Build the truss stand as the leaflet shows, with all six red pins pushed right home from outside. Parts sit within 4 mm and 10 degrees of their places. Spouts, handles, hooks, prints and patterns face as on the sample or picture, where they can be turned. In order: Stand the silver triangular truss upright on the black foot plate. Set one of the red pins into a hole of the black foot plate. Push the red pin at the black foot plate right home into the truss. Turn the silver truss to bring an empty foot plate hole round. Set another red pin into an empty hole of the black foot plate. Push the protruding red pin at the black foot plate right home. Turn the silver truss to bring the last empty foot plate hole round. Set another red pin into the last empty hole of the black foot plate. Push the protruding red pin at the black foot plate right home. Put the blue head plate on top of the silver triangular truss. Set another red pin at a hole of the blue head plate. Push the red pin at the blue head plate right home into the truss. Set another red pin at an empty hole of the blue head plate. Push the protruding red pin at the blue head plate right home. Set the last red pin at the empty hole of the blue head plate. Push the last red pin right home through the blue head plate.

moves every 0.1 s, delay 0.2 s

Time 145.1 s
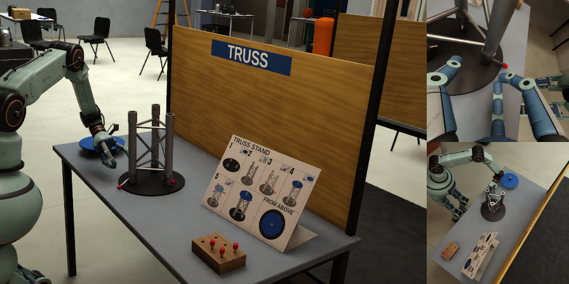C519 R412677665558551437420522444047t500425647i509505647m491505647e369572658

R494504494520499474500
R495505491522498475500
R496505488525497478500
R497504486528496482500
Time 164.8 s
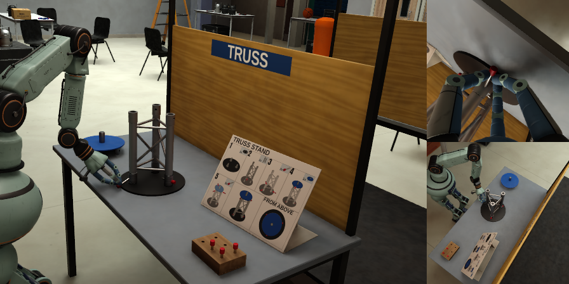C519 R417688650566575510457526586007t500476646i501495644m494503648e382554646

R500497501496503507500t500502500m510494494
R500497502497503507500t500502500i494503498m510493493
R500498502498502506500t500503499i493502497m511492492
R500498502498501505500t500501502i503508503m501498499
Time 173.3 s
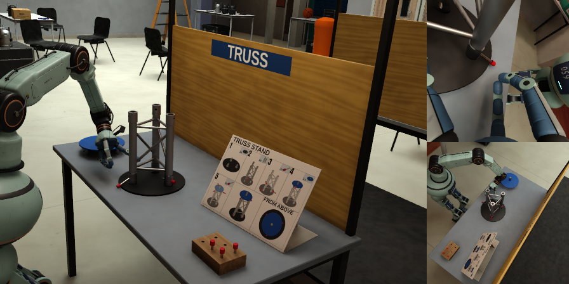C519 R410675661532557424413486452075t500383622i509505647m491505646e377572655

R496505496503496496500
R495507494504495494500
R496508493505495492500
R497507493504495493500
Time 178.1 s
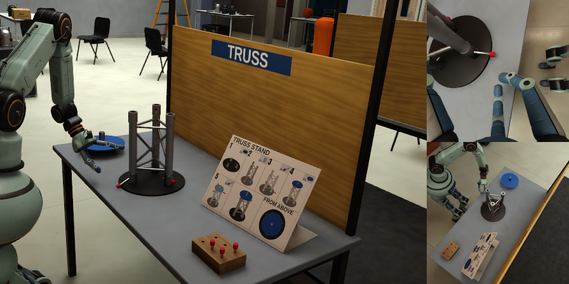C519 R399676652557579479418554481083t500385624i509505647m480512651e366542643

R504501490524513501500
R507501491524514502500
R509500492524516503500
R511500493525518505500
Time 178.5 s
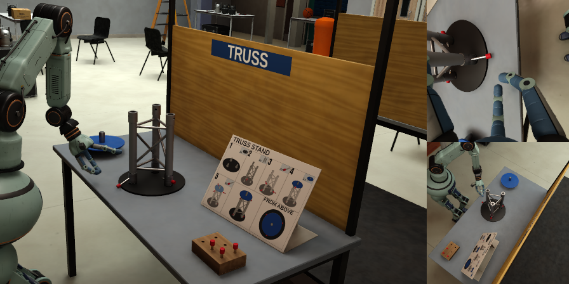C519 R400677648556583498419555517083t500385624i509505647m480512651e370538639

R513501495525520506500
R516502497524522507500
R518502500523522507500
R517503502520521507500
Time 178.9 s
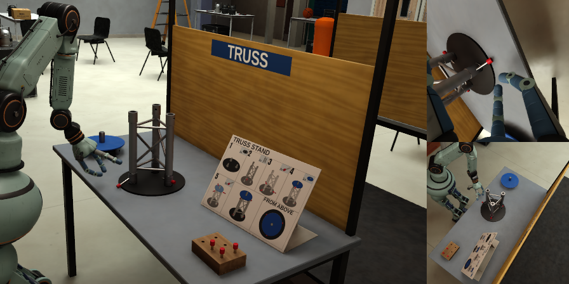C519 R405677645552584513426536557083t500385624i509505647m480512651e378537635

R515504503517519507500
R512504503512514506500
R508503502507509504500
R504502501503504502500
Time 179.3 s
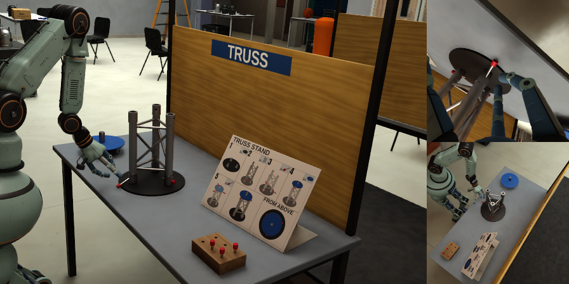C519 R412678646549584521444512582083t500385624i509505647m480512651e384539633

hold
hold
hold
hold
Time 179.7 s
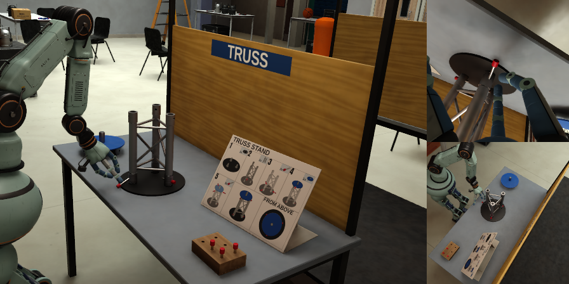C519 R414679646548585523450505587083t500385624i509505647m480512651e387539632

Rt500532521i498499500m509494497
Rm512493496
Rt500533519m511493496
Rt500528509
Rt500523505
Rt500518502
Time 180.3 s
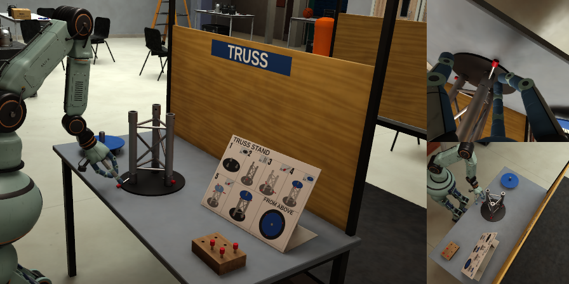C519 R414679646548585523450505587054t500416645i507504647m490506648e387539632

Rt500515499m501499499
Rt500514498
Rt500513497
hold
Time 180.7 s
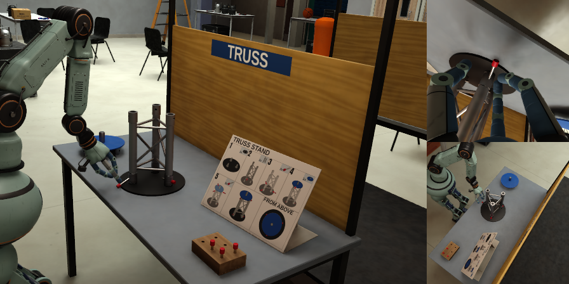C519 R414679646548585523450505587033t500444650i507504647m492504647e387539632

hold
hold
R501503500
R502506500
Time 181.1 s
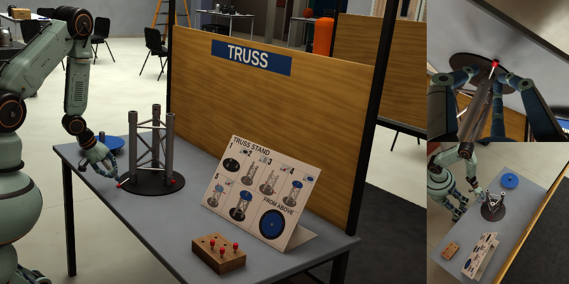C519 R414679646548585523450505587026t500454647i507504647m492504647e387539632

R503511500
R504514500
R506515500
R506513501
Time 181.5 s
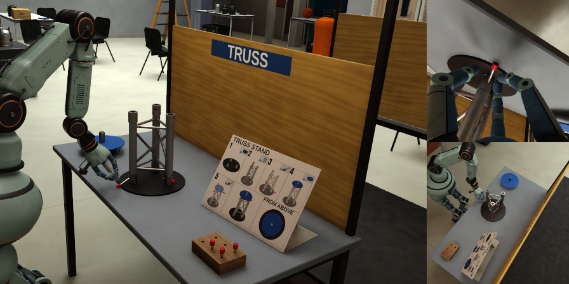C519 R415684646548585523450505587025t500455647i507504647m492504647e389544634

R503507501
hold
R500500500
hold
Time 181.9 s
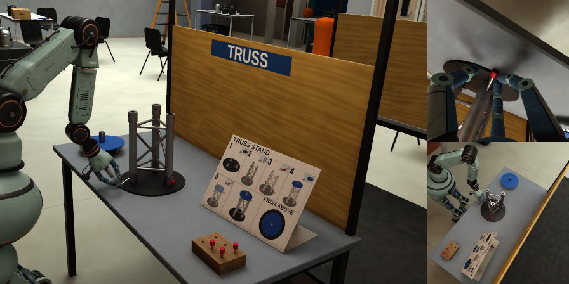C519 R417687647548585523450505587025t500455647i507504647m492504647e391547636

Rt500505500i496498500m504498500
R502504501
R504507502t500505500
R504506502t500506500
R502504501t500506500
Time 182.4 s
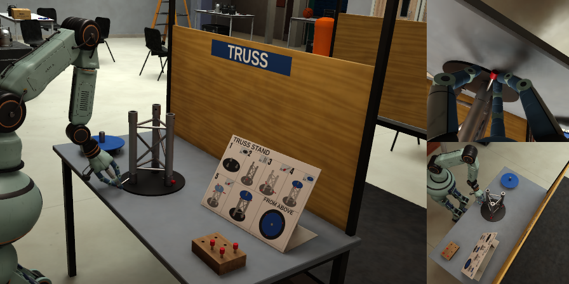C519 R417688647548585523450505587021t500459647i506503648m493503648e392548636

Rt500506500
Rt500506500
Rt500506500
Rt500506500
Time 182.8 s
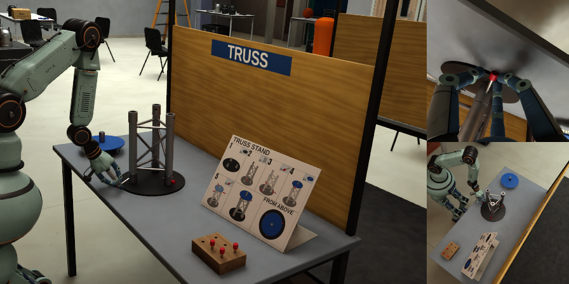C519 R418689647548585523450505587016t500465647i506503648m493503648e392549636

Rt500506500
Rt500506500
Rt500506500
Rt500506500
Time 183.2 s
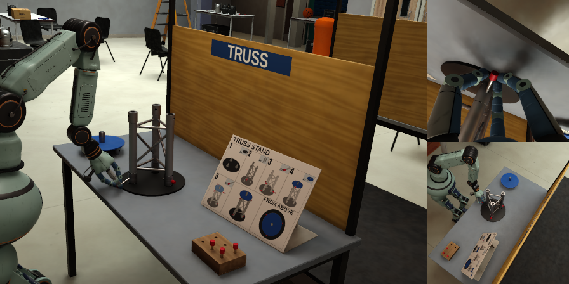C519 R418689647548585523450505587011t500474647i506503648m493503648e392549636

Rt500506500
Rt500506497i490495494m510495494
Rt500511494i483491489m517491489
Rt500516492i478488484m522488484
Rt500515493
hold
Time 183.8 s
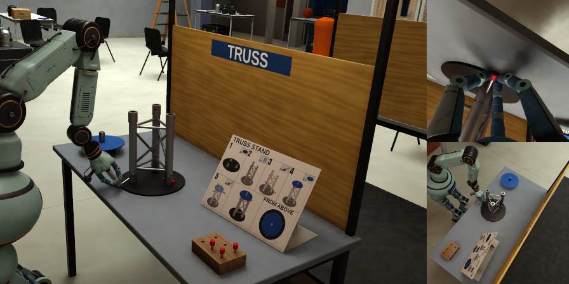C519 R418689647548585523450505587007t500478646i505502647m494502647e392549636

hold
R500500500
R499498501
R498497502500501500500t500512495i482490488m518491488
R497496502t500510496i484492490m516492490
R497495503500501500500t500512495i482491489m517491489
R497495503t500514494i481490487m520490487
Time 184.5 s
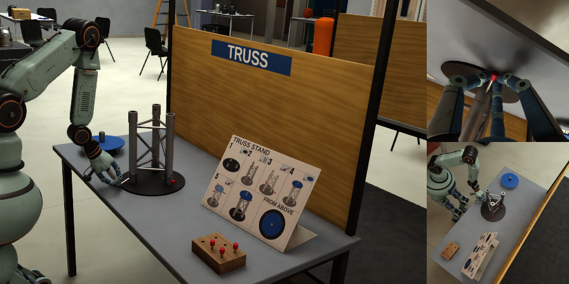C519 R418689648548585523451505587006t500478646i505502647m494502647e392549636

R498495503t500515493i479489485m521489485
R499496503500501500500
R499497503
R499497502
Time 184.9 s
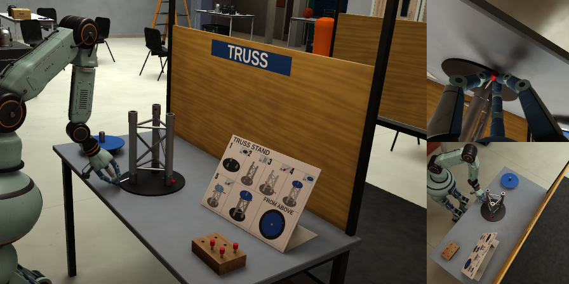C519 R416687649548585522452505587006t500478647i505502647m494501647e390547636

hold
hold
hold
R500498502499503501500
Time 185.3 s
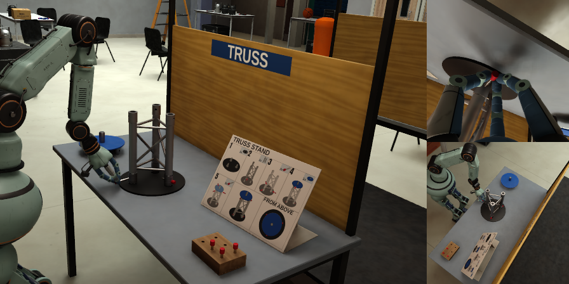C519 R416686649548585521453505588006t500478646i505502647m494501647e389546636

R498497502498506502500
R496498501
R496499499499501501500
R496500498
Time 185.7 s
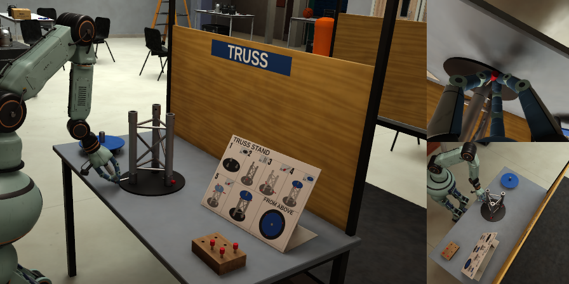C519 R416685650548586518457505590006t500478646i504502647m494501647e387544636

R495500497
hold
R497500498
R500500500
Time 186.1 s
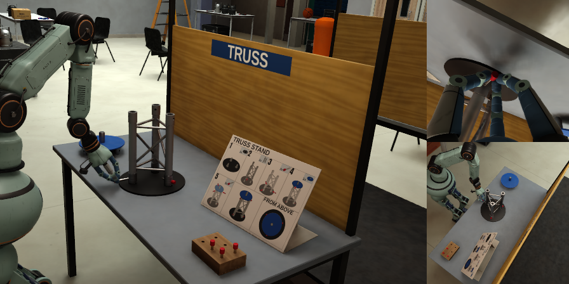C519 R415685649547587517457505590006t500478646i504502647m493501647e387544636

R502500501
R504500502
R505500502t500513494i482490486m520491486
R505499502t500515493i480489485m522490485
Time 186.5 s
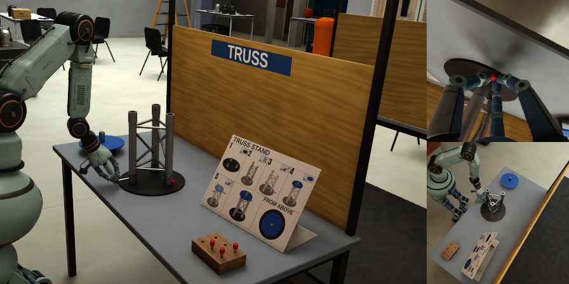C519 R415685650547587517457506590006t500478646i504502647m494501647e387544636

R506499503
hold
R504500503
R502500502
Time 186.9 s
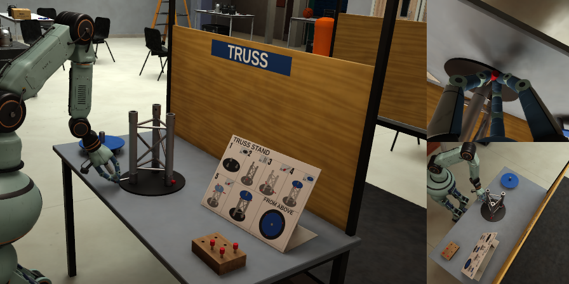C519 R416685650547587516458506590005t500479646i505502647m494501647e388544635

R501500501
R501500501
R501500501
hold
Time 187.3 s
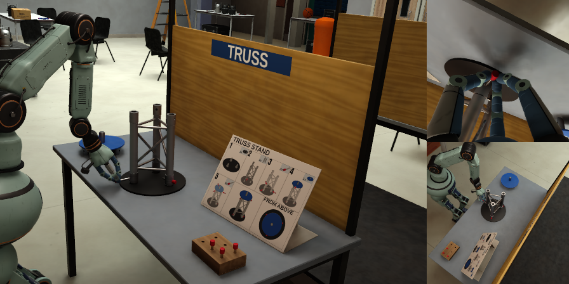C519 R416685650547587517458506590005t500479646i505502647m494501647e388544635

hold
Rt500491500i504503500m497504500
Rt500486503
Rt500486503m497504500
Rt500486502m499502500
Rt500486501
Rt500486501
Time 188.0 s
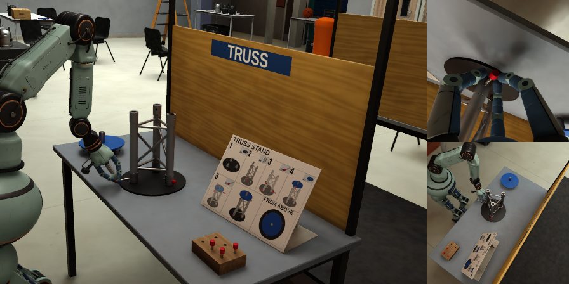C519 R417685650547587517457506590018t500467648i508504647m492504647e388544635

Rt500486500
Rt500486499
Rt500486499
Rt500486498
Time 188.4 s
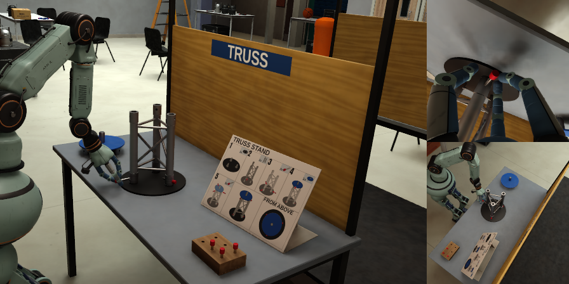C519 R416685650547587517457506590030t500450650i509505647m492505647e388544635

Rt500486497
Rt500486497
Rt500486496
R498500500t500486495
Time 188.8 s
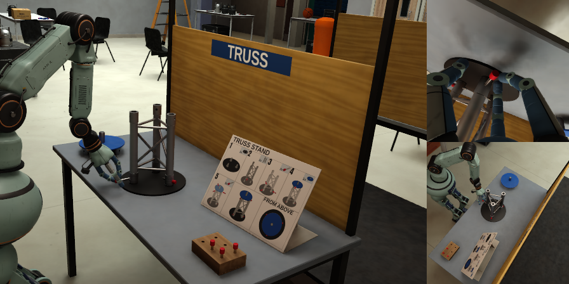C519 R416685650547587517457506590043t500431647i509505647m492505647e388544635

R495499499t500486495
R490496497t500488495
R485493496t500491496
R479490495497498499500t500493497
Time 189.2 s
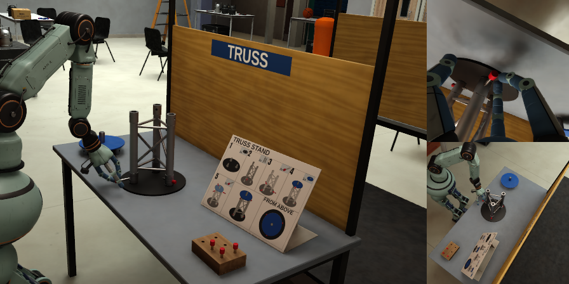C519 R415685650547587517457506590055t500413641i509505647m492505647e386543636

R475487494493495499500t500495498
R474487495489492499500t500495498
R476489497486489499500t500495498
R481494501483487500500t500495498
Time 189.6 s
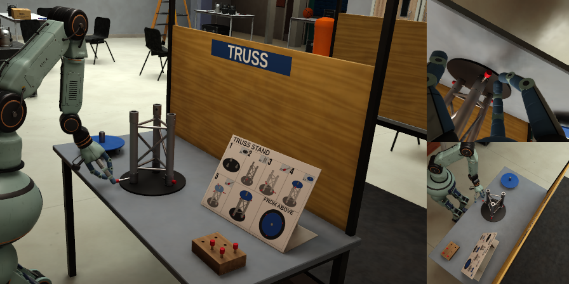C519 R405680648547587513453512587061t500404638i509505647m492505647e377538635

R486497504481485500500t500495497
R490500505481484500500t500495497
R494501506481485501500t500495496
R496502507480485502500t500496497
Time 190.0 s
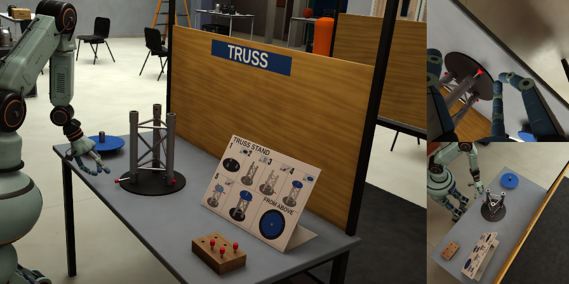C519 R398677648546589501436533570065t500398635i509505647m492505647e371536636

R496502508480484503500t500496498
R497502508480484503500t500498499
R499502509479484504500t500496497
R500501510477484506500t500493494
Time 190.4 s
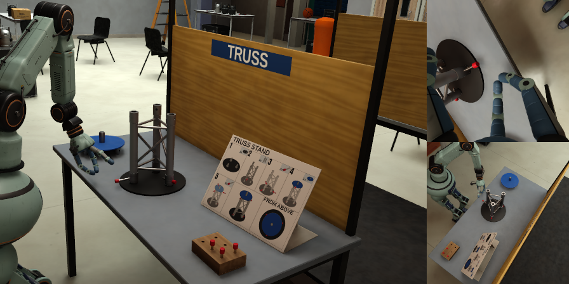C519 R396678651545589488423545545069t500392631i509505647m492505647e369538639

R502501510476484508500t500494495
R504501510475484509500t500495495
R507500510474484511500t500498498
R511499510474485513500t500499499
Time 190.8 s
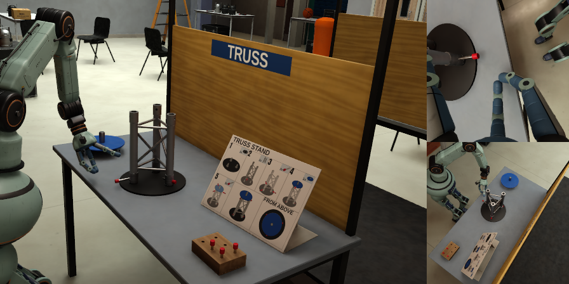C519 R396679654542585469412547510073t500386626i509505647m492505647e369543643

R514499509473486514500
R516499508473486514500
R517499507474487515500
R517498505476489514500
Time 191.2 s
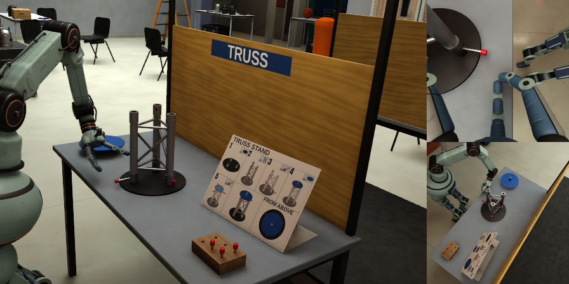C519 R401678658535574443407522472074t500384624i509505647m492505647e373558651

R516499503480491512500
R512499502486494509500
R508499500491496505500
R504500500495498502500
